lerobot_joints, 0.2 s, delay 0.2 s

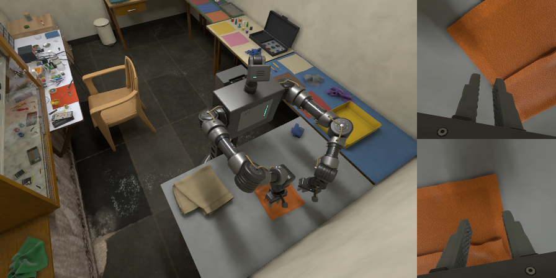R joints 100 7 -122 99 -59 -8 5, 540 -90 870, 23 -2 -97, -7 -100 1, 40. L joints 94 8 -116 74 -69 18 -73, 556 114 862, -14 -1 -99, -76 -64 11, 18. Torso joints 733. Base. Camera 653 -599 2038, -49 28 -83, 49 87 1
{"right_j1.pos": 100.4, "right_j2.pos": 7.1, "right_j3.pos": -122.2, "right_j4.pos": 99.3, "right_j5.pos": -59.5, "right_j6.pos": -7.6, "right_j7.pos": 4.6, "right_grip.pos": 36, "left_j1.pos": 93.9, "left_j2.pos": 8.1, "left_j3.pos": -116.0, "left_j4.pos": 74.5, "left_j5.pos": -69.0, "left_j6.pos": 18.0, "left_j7.pos": -73.2, "left_grip.pos": 16, "t1.pos": 732.9, "forward.pos": 0.0, "left.pos": 0.0, "turn_left.pos": 0.0}

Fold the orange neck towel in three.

{"right_j1.pos": 99.5, "right_j2.pos": 6.7, "right_j3.pos": -122.2, "right_j4.pos": 88.3, "right_j5.pos": -59.0, "right_j6.pos": 3.7, "right_j7.pos": -4.4, "right_grip.pos": 36, "left_j1.pos": 92.5, "left_j2.pos": 5.8, "left_j3.pos": -114.6, "left_j4.pos": 66.8, "left_j5.pos": -71.5, "left_j6.pos": 18.3, "left_j7.pos": -62.3, "left_grip.pos": 16, "t1.pos": 732.9, "forward.pos": 0.0, "left.pos": 0.0, "turn_left.pos": 0.0}
